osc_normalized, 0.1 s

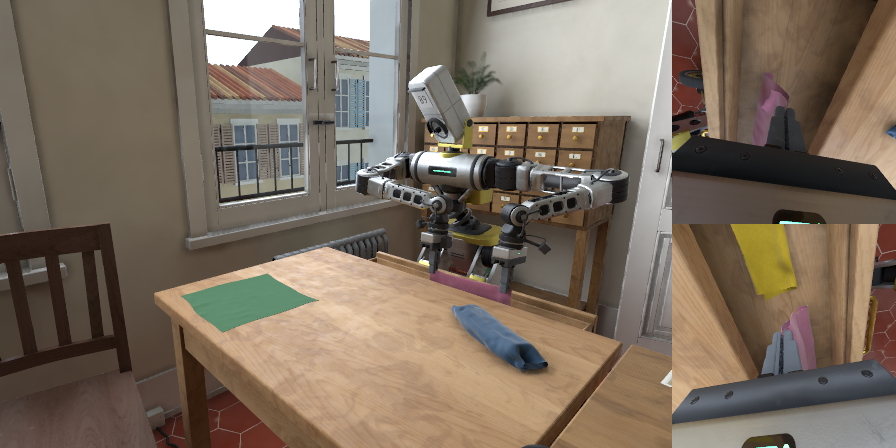R 331 131 743, 12 0 -99, -99 0 -12, 2. L 330 368 748, 12 0 -99, 99 0 12, 2. Base. Camera 1414 860 1210, -65 -72 -24, -74 67 -1

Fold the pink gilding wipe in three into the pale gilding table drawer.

[0.047, 0.001, -0.046, -0.001, -0.058, 0.000, 0.92, 0.049, 0.001, -0.052, -0.002, -0.063, 0.002, 1.00, 0.000, 0.000, 0.000]
